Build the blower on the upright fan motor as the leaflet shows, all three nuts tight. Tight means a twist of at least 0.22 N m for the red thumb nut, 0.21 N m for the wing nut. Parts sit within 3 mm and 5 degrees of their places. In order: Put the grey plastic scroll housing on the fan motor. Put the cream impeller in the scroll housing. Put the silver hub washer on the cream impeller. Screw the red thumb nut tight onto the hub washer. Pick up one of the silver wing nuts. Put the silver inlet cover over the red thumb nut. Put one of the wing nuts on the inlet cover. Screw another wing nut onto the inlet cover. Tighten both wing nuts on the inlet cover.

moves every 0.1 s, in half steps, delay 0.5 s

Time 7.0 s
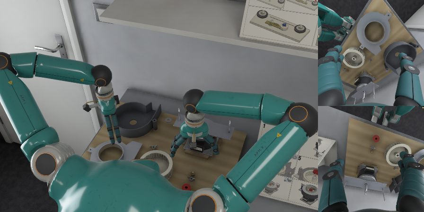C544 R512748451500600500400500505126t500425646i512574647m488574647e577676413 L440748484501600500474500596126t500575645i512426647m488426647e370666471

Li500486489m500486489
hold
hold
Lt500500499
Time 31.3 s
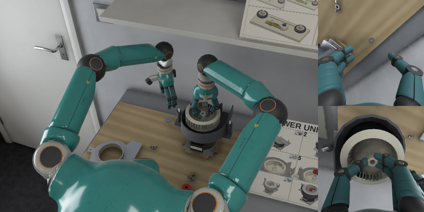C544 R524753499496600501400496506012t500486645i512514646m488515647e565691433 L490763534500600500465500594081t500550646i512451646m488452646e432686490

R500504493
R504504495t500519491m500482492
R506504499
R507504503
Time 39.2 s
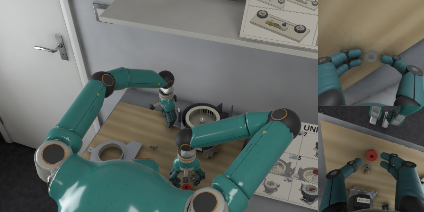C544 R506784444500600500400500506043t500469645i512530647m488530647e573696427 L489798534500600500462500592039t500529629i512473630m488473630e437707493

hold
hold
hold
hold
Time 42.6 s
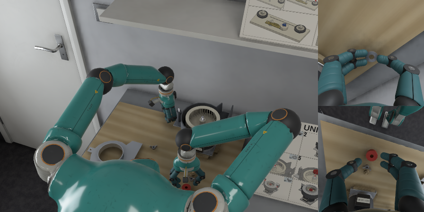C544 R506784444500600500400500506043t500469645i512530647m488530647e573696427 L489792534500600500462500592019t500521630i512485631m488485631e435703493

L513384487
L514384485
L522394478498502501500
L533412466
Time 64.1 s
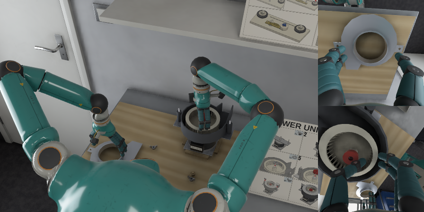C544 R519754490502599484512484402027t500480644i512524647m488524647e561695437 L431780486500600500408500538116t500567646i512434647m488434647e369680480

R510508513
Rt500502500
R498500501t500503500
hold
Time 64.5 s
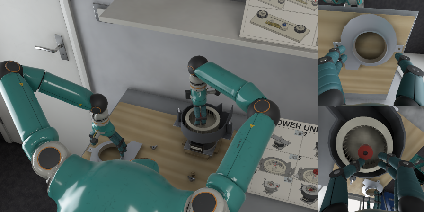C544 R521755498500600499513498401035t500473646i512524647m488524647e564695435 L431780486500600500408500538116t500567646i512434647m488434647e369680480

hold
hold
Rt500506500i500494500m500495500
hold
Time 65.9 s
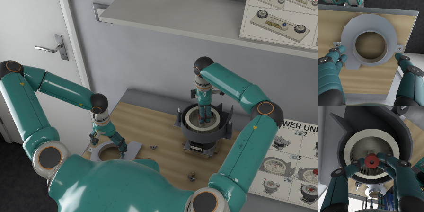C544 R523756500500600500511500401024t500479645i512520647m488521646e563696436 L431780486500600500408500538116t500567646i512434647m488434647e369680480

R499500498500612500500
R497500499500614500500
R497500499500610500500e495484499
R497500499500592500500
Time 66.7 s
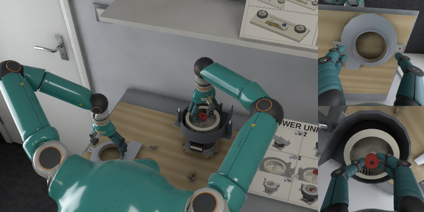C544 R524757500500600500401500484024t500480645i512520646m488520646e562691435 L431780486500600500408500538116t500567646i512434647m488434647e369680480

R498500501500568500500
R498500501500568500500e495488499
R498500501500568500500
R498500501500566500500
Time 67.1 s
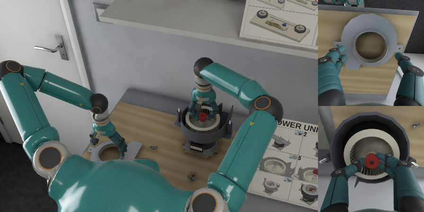C544 R524757499500600500409500541024t500480645i512520646m488520646e561689435 L431780486500600500408500538116t500567646i512434647m488434647e369680480

R498500501500566500500
R498500501500568500500e493486500
R498500501500568500500
R498500501500566500500
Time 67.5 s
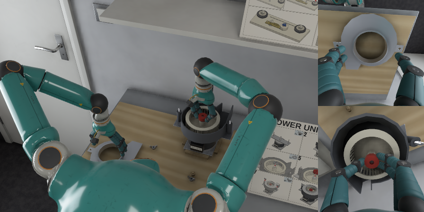C544 R524757499500600500440500580024t500480645i512520646m488520646e560686435 L431780486500600500408500538116t500567646i512434647m488434647e369680480

R499500503500566500500e491488501
R498500501500568500500
R498500501500568500500
R498500501500566500500e490488499
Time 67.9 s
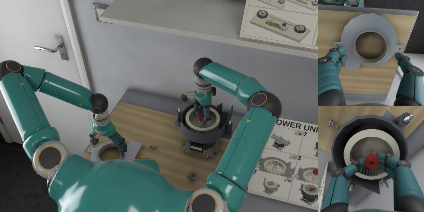C544 R524757499500600500486500599024t500480645i512520646m488520646e559684434 L431780486500600500408500538116t500567646i512434647m488434647e369681480

R498500501500566500500
R498500501500568500500
R498500501498568501500e489488502
R498500501498568501500
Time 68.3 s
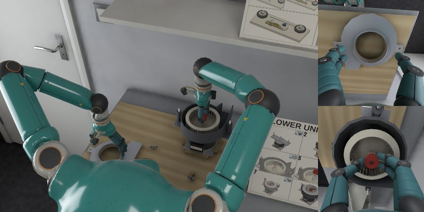C544 R523757499500600500536500593024t500480645i512520646m488520646e558682434 L431780486500600500408500538116t500567646i512434647m488434647e369681480

R498500501500568500500
R500500500500566500500
R500500500500568500500e488486500
R500500500500568500500
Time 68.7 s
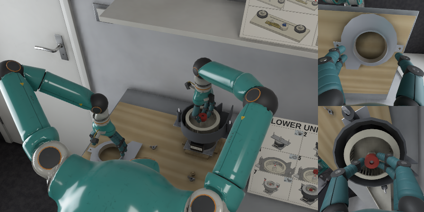C544 R523757499500600500577500564024t500480645i512520646m488520646e556679434 L431780486500600500408500538116t500567646i512434647m488434647e370680480

R500500500500564500500
R500500500498548501500
R500500500500496500500
hold
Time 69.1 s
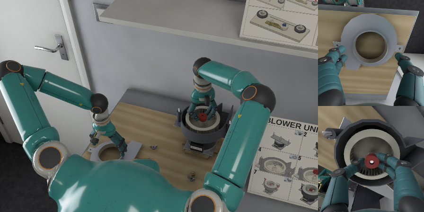C544 R523757500500600500598500520024t500480645i512520646m488520646e554677434 L431780486500600500408500538116t500567646i512434647m488434647e369680480

hold
R500500500500500500500
hold
hold
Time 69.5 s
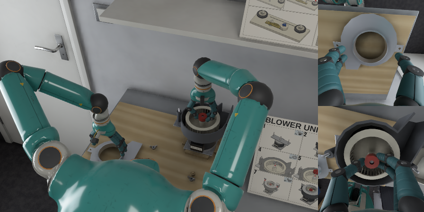C544 R523757500500600500599500483024t500480645i512520646m488521646e553676434 L431780486500600500408500538116t500567646i512434647m488434647e369680480

R500500500500512500500
R500500500500526500500
R500500500500524500500
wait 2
Rt500520492i500484494m500484495
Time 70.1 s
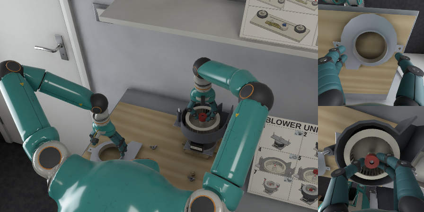C544 R523757500500600500600500491024t500480645i512520646m488520646e553676434 L431780486500600500408500538116t500567646i512434647m488434647e369680480

Rt500508497i500493498m500493498
Rt500499500i500501500m500501500
Rt500498500i500502500m500502500
Rt500497500i500503500m500503500
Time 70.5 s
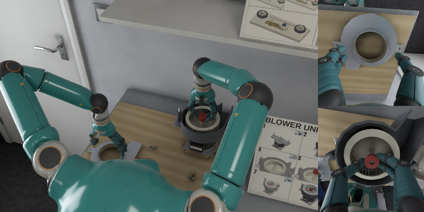C544 R523757500500600501598500479024t500480645i512520646m488521646e553676434 L431780486500600500408500538116t500567646i512434647m488434647e369680480

Rt500497500i500504500m500503500
Rt500495500i500506500m500505500
Rm500503500
Ri500503500
hold
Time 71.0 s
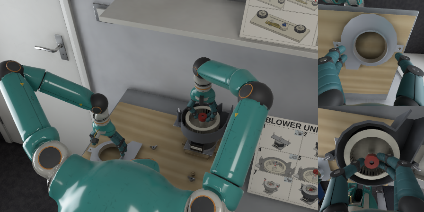C544 R523757500500600501598500478028t500477645i512522647m488523646e553676434 L431780486500600500408500538116t500567646i512434647m488434647e369680480

R500498500t500502500i500497500m500498500
R501480497500498500500t500505500i500495500m500495500
R499456491500496500500i500495500e498474485
R493446474500490500500t500505500i500495500m500495500e507464473
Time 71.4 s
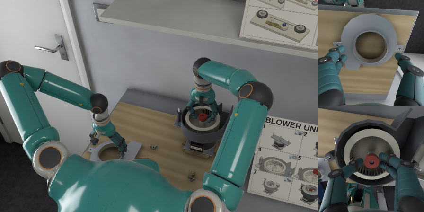C544 R523757500500600500598500478038t500472645i512528647m488527647e553676434 L431780486500600500408500538116t500567646i512434647m488434647e369680480

R490450452500486500500t500504499i500497499m500497499e515458463
R486468427498482501500t500501500i500498500m500499500e527458451
R481480406500480500500t500505499i500496499m500496499e532458441
R479498396500480500500t500500501i500499501m500500501e535468442
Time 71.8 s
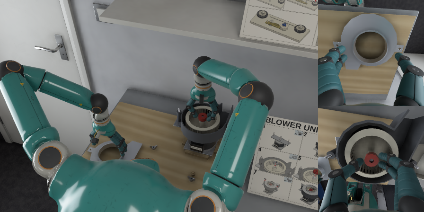C544 R523752499500600501598500479031t500476645i512524647m488524647e553673433 L431780486500600500408500538116t500567646i512434647m488434647e369680480

R478514399498480501500t500503499i500497499m500497499e530476449
R481542411498480501500t500498501i500501501m500501501e522492470
R484562428498480501500i500501500e515506491
R487586444498480501500e509518511
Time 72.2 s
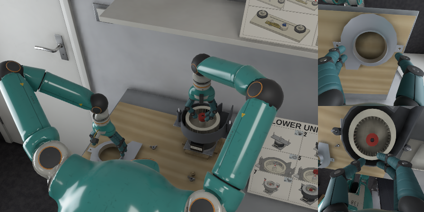C544 R520744484500600501600500492024t500479645i512520646m488521646e558664422 L431780486500600500408500538116t500567646i512434647m488434647e369681480

R489600455498480501500
R490602460498480501500
R491604461498480501500
R493588469500484500500
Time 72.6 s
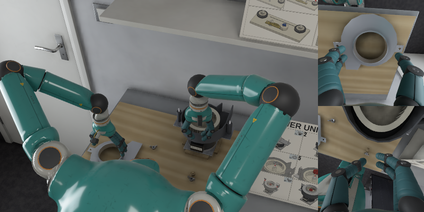C544 R516753465500600501600500507023t500480645i512520647m488520647e563661415 L431780486500600500408500538116t500567646i512434647m488434647e369680480

R493570474501486502500e486528532
R497540483
R499514494
R500502500
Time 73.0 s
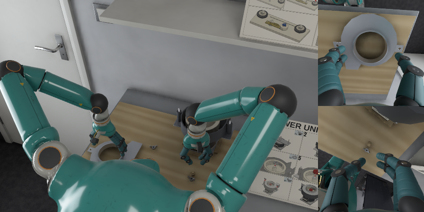C544 R514775456500600500598500522024t500479646i512520647m488521647e562669423 L431780486500600500408500538116t500567646i512434647m488434647e369680480

hold
hold
R501504502
R499512503499504498500
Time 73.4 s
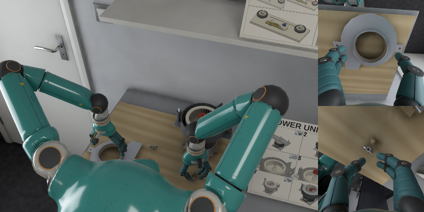C544 R514785452499600500596501528025t500479646i512520647m488521647e561673427 L431780486500600500408500538116t500567646i512434647m488434647e369680480

R499522503
R502528503500504500500
R501526502
R500524500
R499516498
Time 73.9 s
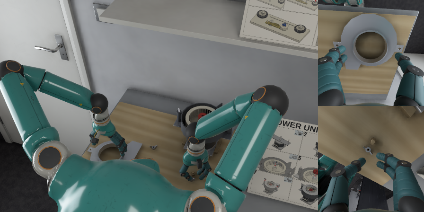C544 R514786452500600500596500527025t500479646i512520647m488521647e560674428 L431780486500600500408500538116t500567646i512434647m488434647e369680480

hold
hold
Rt500503500i500498500m500497500
Rt500506500i500495500m500494500
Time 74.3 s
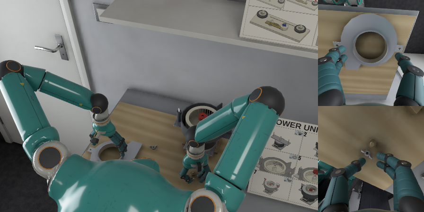C544 R514792453500600500597500525025t500479646i512520647m488521647e559678431 L431780486500600500408500538116t500567646i512434647m488434647e369680480

hold
Rt500506500i500495500m500494500
Rt500506500i500495500m500494500
Rt500506500i500495500m500494500
Rt500506500i500495500m500494500
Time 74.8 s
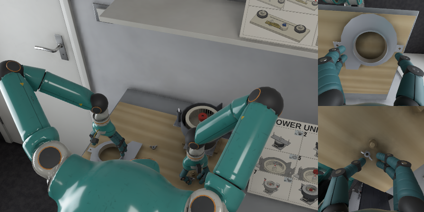C544 R514792452500600500597500525020t500481646i512519647m488518647e559678431 L431780486500600500408500538116t500567646i512434647m488434647e369680480

Rt500506500i500495500m500494500
Ri500495500m500494500
R501498502i500495500
R501494502t500503498i500498499m500497498
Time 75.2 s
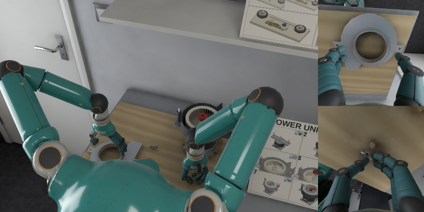C544 R514792452500600500597500525007t500489646i512513647m488512647e559678431 L431780486500600500408500538116t500567646i512434647m488434647e369680480

R500486500t500513493i500491495m500490495
R500480500t500522487i500484492m500484491
R500476500t500525484i500481489m500481489
R499476498t500522486i500482491
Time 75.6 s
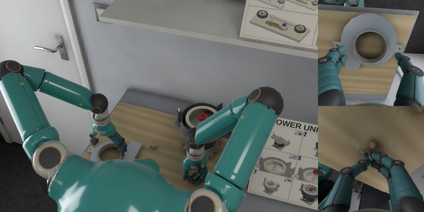C544 R514792453500600500597500525000t500493646i512508647m488505647e559678431 L431780486500600500408500538116t500567646i512434647m488434647e369680480

R500484500
hold
Rt500520487m500483491
R500500500i500482490
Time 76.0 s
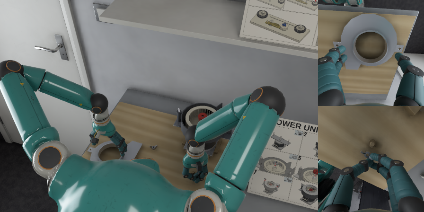C544 R514788453500600500597500525000t500499643i512505645m488502645e560676429 L431780486500600500408500538116t500567646i512434647m488434647e369680480

hold
L500506500
L500516500e500516507
L500528500e501528513
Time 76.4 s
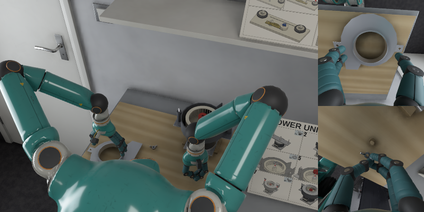C544 R514786453500600500597500525000t500499643i512506646m488501645e561674428 L431780486500600500408500538116t500567646i512434647m488434647e369680480

R500500500e494494501 L500536500
Re494494501 L500536500
L500528500
L499520498
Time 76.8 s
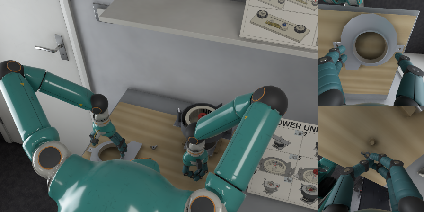C544 R514786452500600500597500525000t500499643i512506646m488501645e561674428 L431782486500600500408500538116t500567646i512434647m488434647e370682481

Ri500480489 L500506500
hold
Lt500496500i500503500m500503500
Lt500494500i500505500m500505500
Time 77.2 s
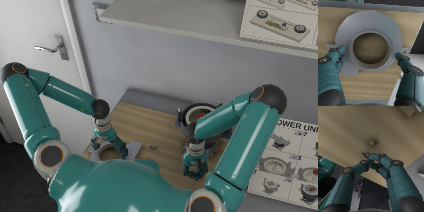C544 R514786452500600500597500525000t500499643i512506646m488501645e560674428 L431789486500600500407500538116t500567646i512434647m488434647e372686484

Li500505500m500505500
Li500505500m500505500
Li500505500m500505500
Lt500499500i500505500m500505500
Rt500519488 Lt500498500i500505500m500501500
Lt500497500i500505500m500499500
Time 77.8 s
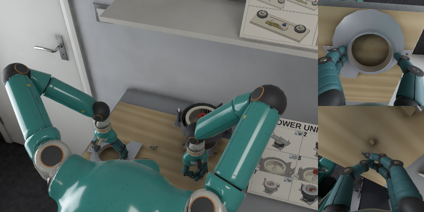C544 R514786453500600500597500525000t500499643i512506646m488501645e560674428 L431790486500600500408500538107t500562646i512437647m488438647e372686484

Lt500501500i500501500m500501500
Lt500495501i500505501m500506501
Lt500489501i500509501m500511501
Lt500485501i500511501m500512501
Li500511501
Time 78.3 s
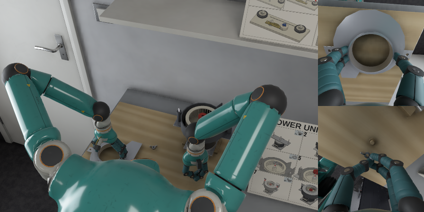C544 R514786452500600500597500525000t500499643i512506646m488501645e560674428 L431790486500600500408500538100t500560646i512444646m488443647e372686484

L500498500t500485501i500512501m500512501
L500494500
L500484500
L500474500
L500468500
L500470500
Ri500479488 L501480502
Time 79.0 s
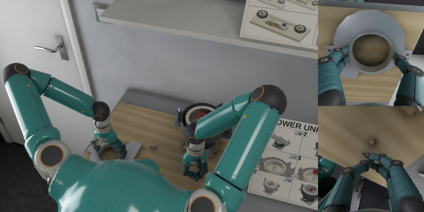C544 R514786453500600500597500525000t500499643i512506646m488501645e560674428 L431789486500600500407500538097t500558646i512445647m488445647e372686484

hold
L500498500
hold
L502498499
